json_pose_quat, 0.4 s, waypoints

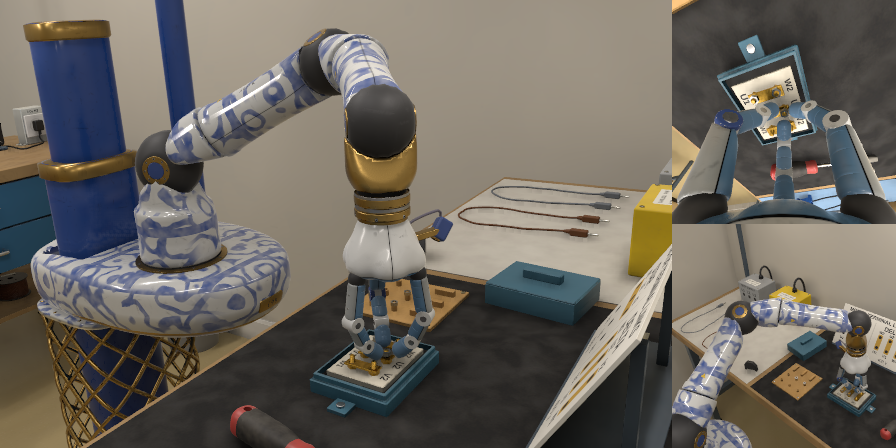R 567 -155 49, 0 -1 -100, 66 -75 1, 15, tips 0 -15 147, 13 8 147, -13 8 146. Base. Camera 900 -715 402, -55 78 -31, 83 56 -5
{"arm": {"position": [0.567, -0.155, 0.049], "rotation": [0.004, 0.935, 0.355, 0.000], "gripper": 0.015, "thumb": [0.000, -0.015, 0.147], "index": [0.013, 0.008, 0.147], "middle": [-0.013, 0.008, 0.146]}, "base": [0.000, 0.000, 0.000]}

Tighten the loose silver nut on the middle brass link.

{"arm": {"position": [0.568, -0.155, 0.049], "rotation": [0.003, 0.692, 0.722, -0.002], "index": [0.013, 0.007, 0.147], "middle": [-0.013, 0.007, 0.146]}}
